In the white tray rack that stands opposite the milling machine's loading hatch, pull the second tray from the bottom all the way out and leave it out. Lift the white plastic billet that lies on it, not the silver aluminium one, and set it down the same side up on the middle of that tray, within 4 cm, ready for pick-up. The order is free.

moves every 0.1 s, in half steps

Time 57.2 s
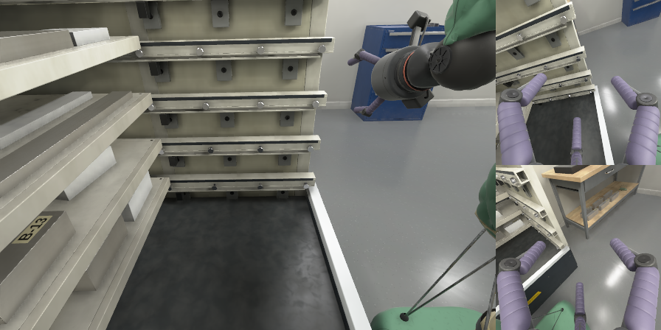C531 R674536446430540560549466580102e742431385 L565534393491535593598485515102e579426337

R502498498 L502498498
R502500498 L502500498
R502508498e500512502 L502508498e500512500
R500518498e498524500 L500518498e500522500
R500532498e500536502 L500532498e500536500
R500542498e500548502 L500542498e498546500
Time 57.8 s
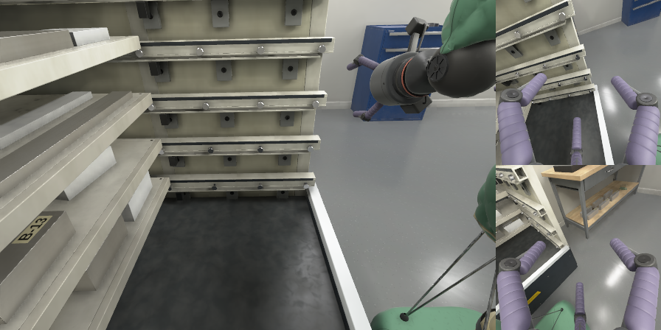C531 R674539446430540560549466580102e742434385 L565537393491536593598485515102e578429337

R502556498e500560504 L502554498e496560500
R502562498e500564508 L502562498e490564501
R502554498e500558506 L502556498e492558500
R500552498e500556506 L502554498e494556500
R502552498e500556502 L502552498e498556500
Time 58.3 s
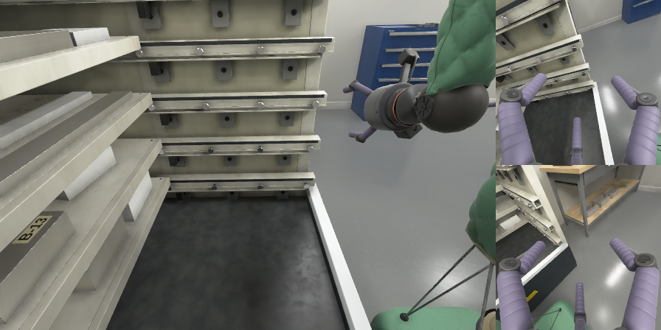C531 R674551446430540560549466580102e743446386 L565550393491536593598485515102e577441337

R502550498e500554500 L502548498e502552500
R502548498e500552500 L500546498e502550500
R502548498e500552502 L500548498e500552500
R500546498e500550500 L502546498e500550500
R500550498e500554502 L502550498e498554500
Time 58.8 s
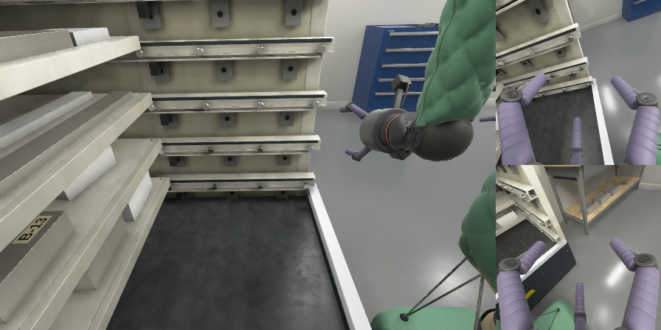C531 R674563446430540560549466580102e743458386 L565561393491535593598485515102e577452337

R500550498e500556500 L502552498e500554500
R500554498e500558500 L500552498e502556500
R502554498e500558500 L500554498e502558500
R502552498e500556502 L502552498e500556500
R502550498e500552502 L502550498e498554500
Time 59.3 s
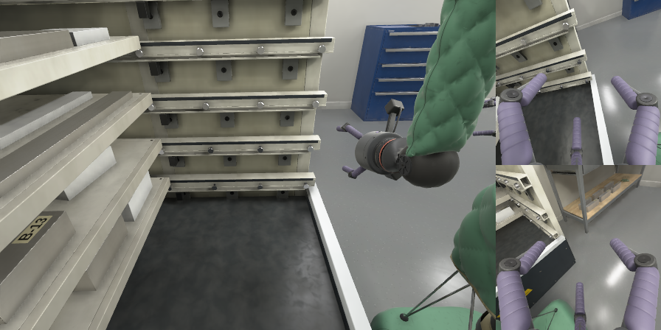C531 R674574446430540559549466580102e743470386 L565573393491536593598485515102e577464337

R502542498e500546502 L502542498e498546500
R502536498e500542500 L500536500e500540500
R502538500e500542500 L500538498e500542500
R500538500e500542500 L500538498e500542500
R500540500e500546498 L502540498e504544500
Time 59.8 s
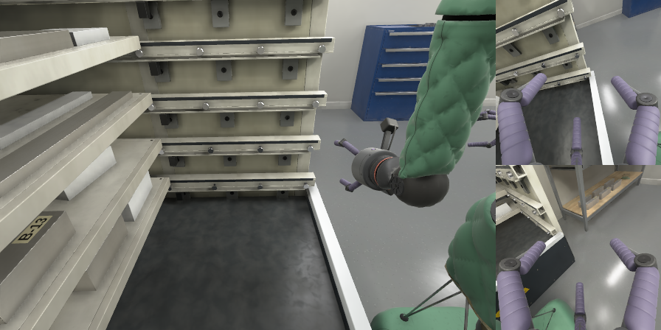C531 R674584446430540559549466580102e743479386 L565582393491536593598485515102e577473337

R500538498e500544492 L502538498e512542501
R502532496e500538492 L502530500e512536501
R502518498e500524494 L502518498e508524502
hold
L500502498
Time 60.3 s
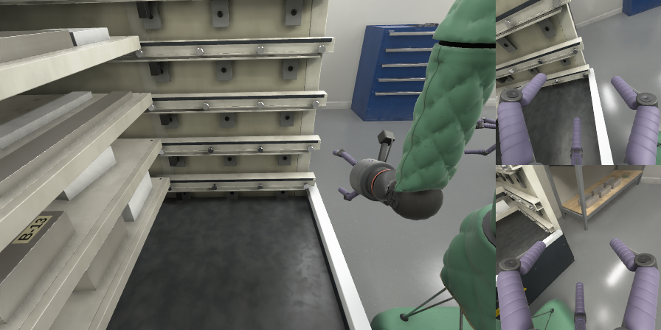C531 R674590446430540560549466580102e743486385 L565588393491536593598485515102e579480337

hold
hold
L486502499494504502500
L470504500486510503500
L448508501476514503500
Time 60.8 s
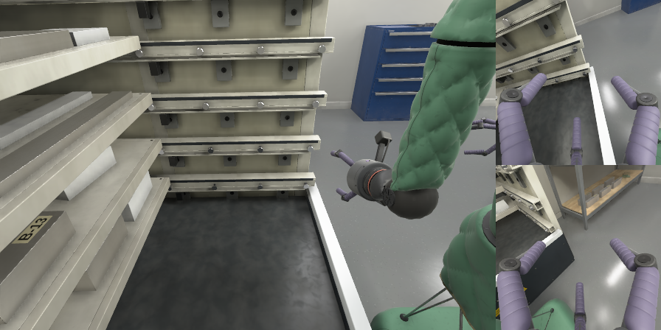C531 R674590446430540560549466580102e742486385 L563589394493538592598486513102e579479337

R500498498 L434510501470516504500
L422512502464516506500
L414514500460514506500
L406514501456508508500
L402516499456502510500
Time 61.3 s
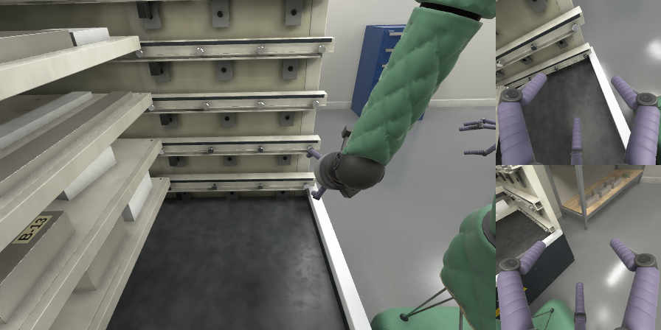C531 R674590446430540560549466580102e742486385 L547592394501561580600492505102e579475339

L400514501457496512500
L400514499457492514500
L398512501459486516500
L396512501463482520500
L394510501467478522500
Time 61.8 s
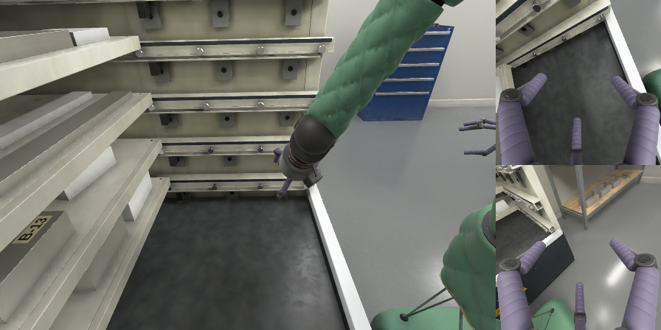C531 R674590446430540560549466580102e742486385 L525596395489581557599505511102e575474342

L394512501469476524500
L394510499473472525500
L394510501477470529500
L396510501484470531500
L398510501488470531500
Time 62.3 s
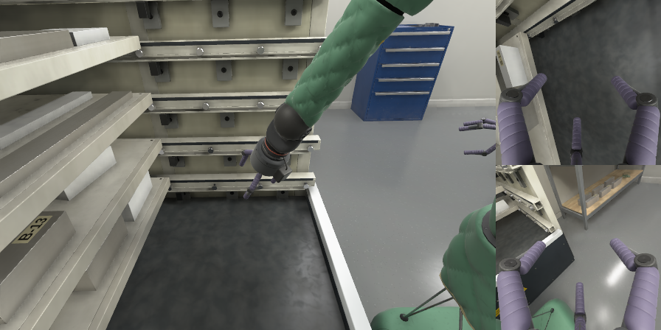C531 R674590446430540560549466580102e742486385 L501599397464586537592527527102e569478347

L404508499492472530500
L412506500496474530500
L414506500500474532500e515588513
L412506502504474534500e515596513
L406508503508474538500e513602513
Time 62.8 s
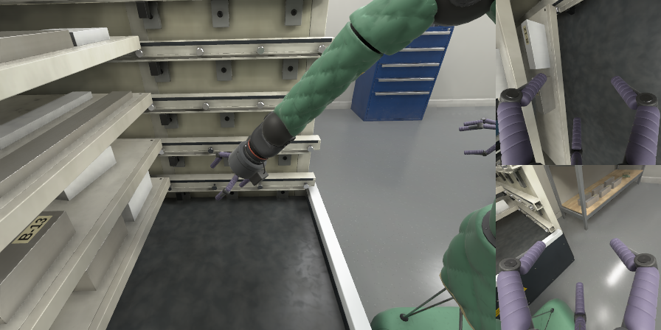C531 R674590446430540560549466580102e742486385 L481602397439576524577547544102e570493350

L406506503510476540500e515614513
L410506503514478539500e511618513
L414506500518482539500e503614512
L418506500520484537500e487602515
L420506502522486539500e473592517
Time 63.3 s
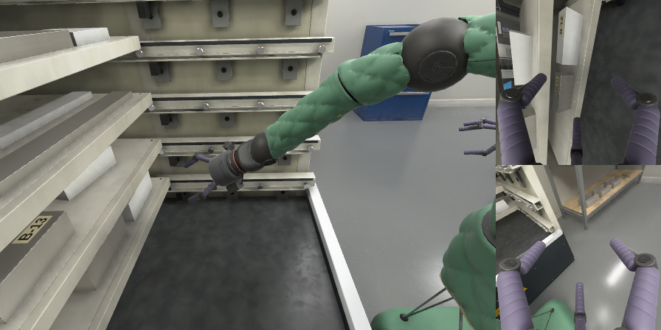C531 R674590446430540560549466580102e742486385 L460603399418554520553560560102e570516353

L422506502524490537500e465584516
L428508502526492537500e465584514
L432504501526496535500
L440506501526498533500
L448504501524498531500
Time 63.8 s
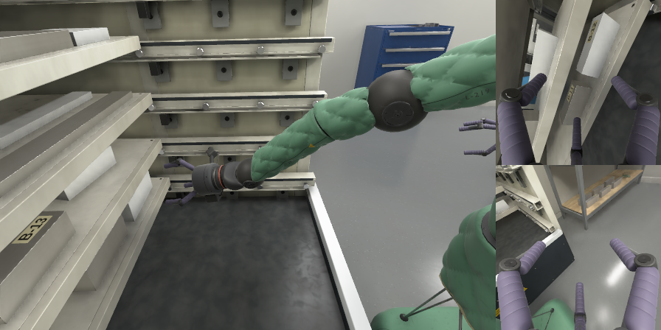C531 R674590446430540560549466580102e742486385 L444604401406527522534558574102e563534357

L454502498521500527500
L462504498519500525500
L466502498517502521500e468550506
L472504497515502519500e468542506
L474500497511502517500e472542505
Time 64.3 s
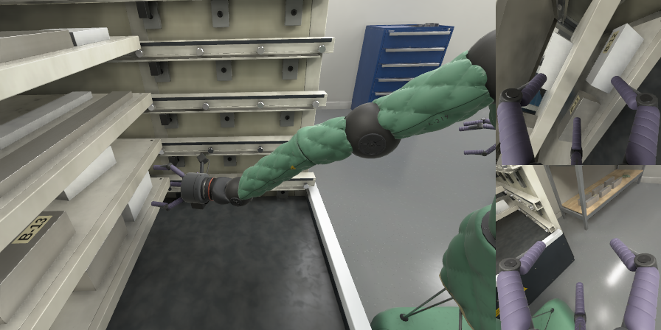C531 R674590446430540560549466580102e743486385 L435605401403506525525552582102e556546358

L482500497509502512500
hold
L500496498502500502500
hold
hold
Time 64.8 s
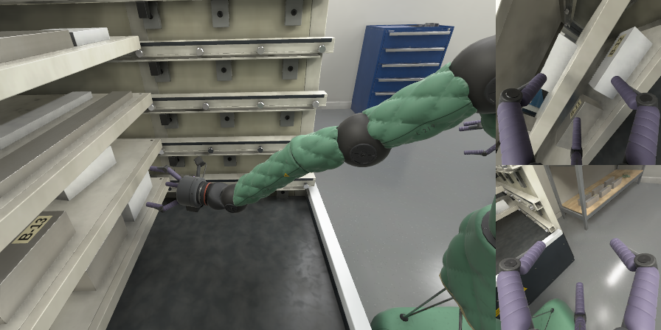C531 R674590446430540560549466580102e743486385 L433605401403500526522550584102e554550359

hold
hold
hold
L502492496
hold
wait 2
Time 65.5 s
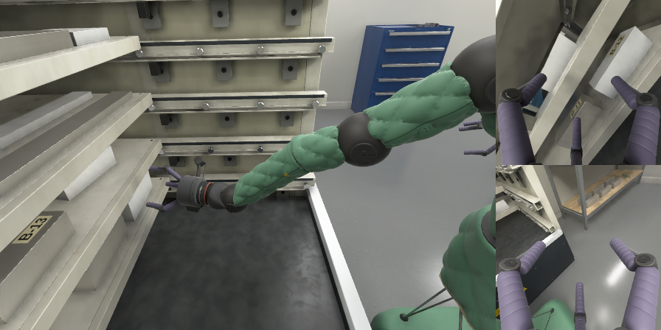C531 R674590446430540560549466580102e743486385 L433605401403500526522550584102e555550359

L480494505500500502478e482510507
L458494510e465514512
L443494513
L443494513
L448492511e465522512
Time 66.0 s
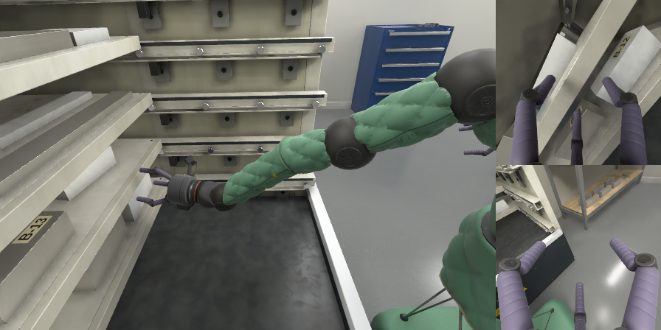C531 R674590446430540560549466580102e743486385 L424605403403500526522550584080e549553361

L452492510e467522512
L460494508
L468496508
L480494503
hold
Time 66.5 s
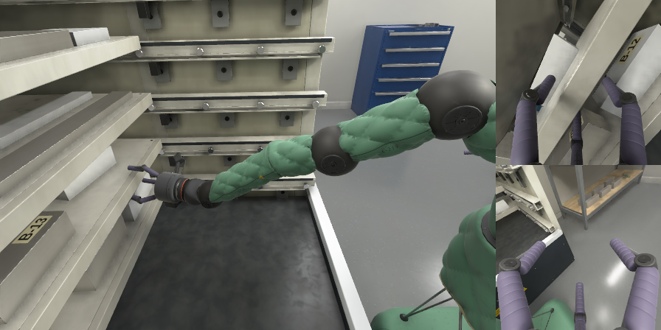C531 R674590446430540560549466580102e743486385 L416605406403500526522550584080e544558363

hold
L502494498500500500460
L502496498500500500460
L502496498500500500460
hold
hold
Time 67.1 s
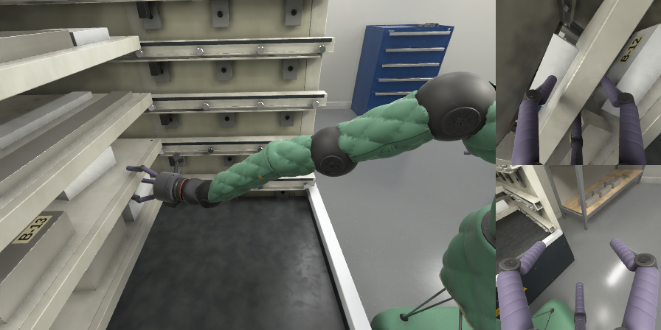C531 R674590446430540560549466580102e743486385 L415605405403500526522550584070e544558363

L502494500500500500460
L502494500500500500460
L502492500500500500490
L502492500500500500490
L502492500500500500490
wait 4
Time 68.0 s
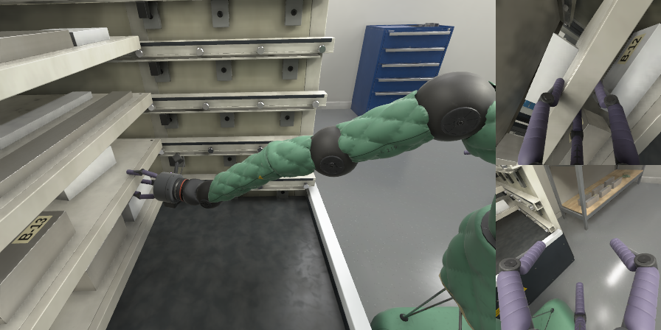C531 R674590446430540560549466580102e743486385 L415605405403500526522550584052e544558363

L518492499
L538492500
L568492501
L594492501
L614492502
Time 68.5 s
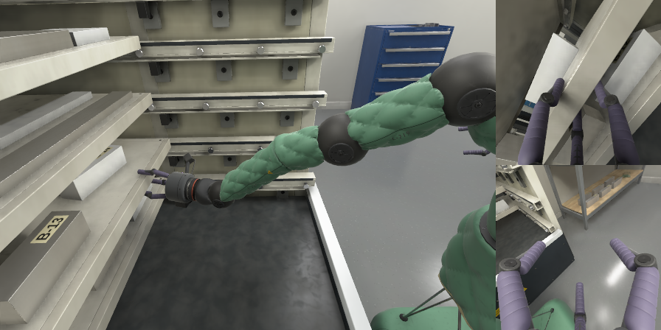C531 R674590446430540560549466580102e743486385 L426605405403500526522550584052e547551362

L624492502
L630492501
L632492501
L634492501
L634492501
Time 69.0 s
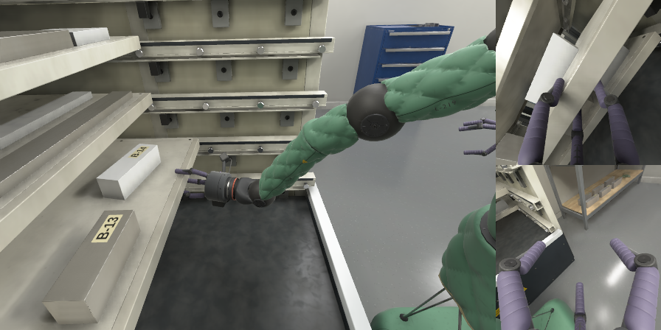C531 R674590446430540559549466580102e743486385 L453605406403500525522550584052e559538361

L636492501
L636492501e544456500
L636492501e532452504
L636494499e522454509
L634492499e519462513
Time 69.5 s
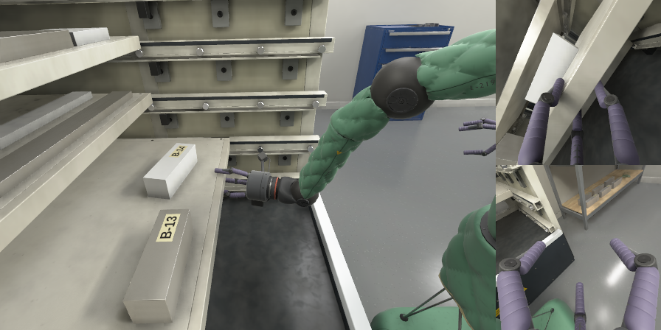C531 R674590446430540560549466580102e743486385 L482605406403501525522550584052e568527360

L634492499e519464515
L636492499e519472519
L636492499e517474523
L638492499e519482527
L636492497
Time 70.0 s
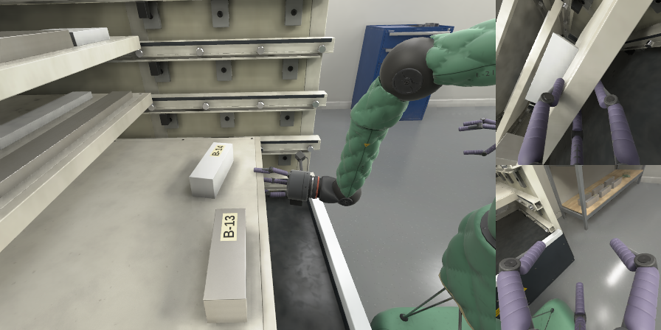C531 R674590446430540560549466580102e743486385 L509605406403501525522550584052e572521365

L636492497e528496533
L634492497e530500537
L630492497e530500541
L624492496
L614492496e536508542
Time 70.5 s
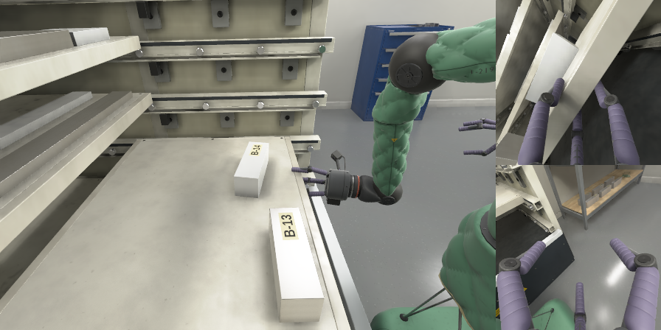C531 R674590446430540560549466580102e743486385 L536605406403501525522550584052e579520372

L604492495e534506542
L594492495e534504540
L586492494
L576492494
L568492493e533506528
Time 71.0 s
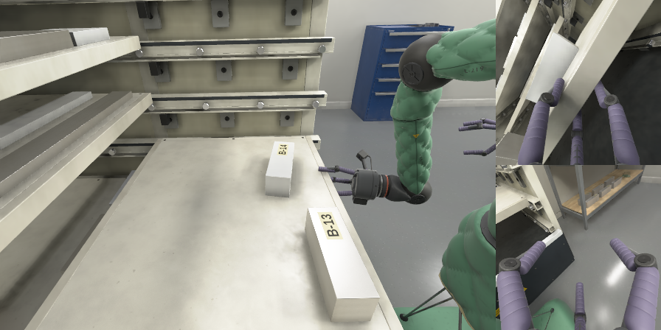C531 R674590446430540560549466580102e743486385 L554605407403501524521550584052e588521380

L556492493e524504533
L548492494
L542492492
L536492492
L532492492
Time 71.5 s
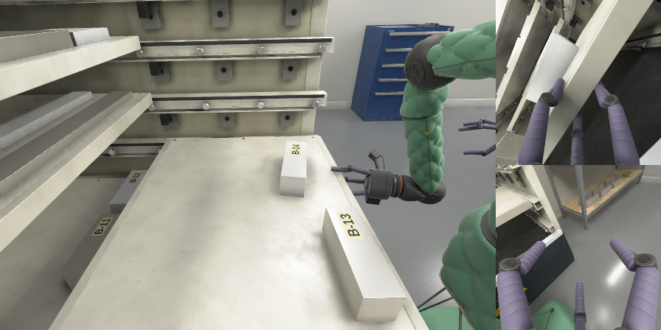C531 R674590446430540560549466580102e743486385 L562605407403501524521550584052e593522385

L526492493
L520492491
hold
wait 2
L504494498500500500500
hold
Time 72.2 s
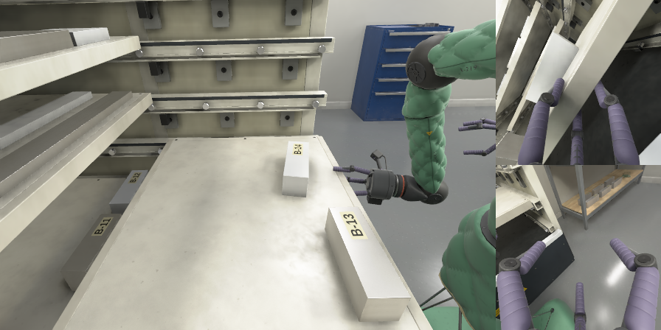C531 R674590446430540559549466580102e743486385 L563605407403501525522550584052e594522385

hold
hold
L502496498
hold
hold
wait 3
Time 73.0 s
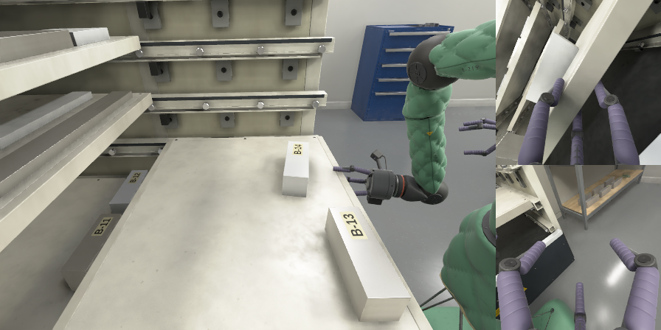C531 R674590446430540560549466580102e742486385 L563605407403500525522550584052e594522385

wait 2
L500496498500500500540
L500496498500500500540
L500496498500500500540
L500496498500500500540
L500500500500500500537
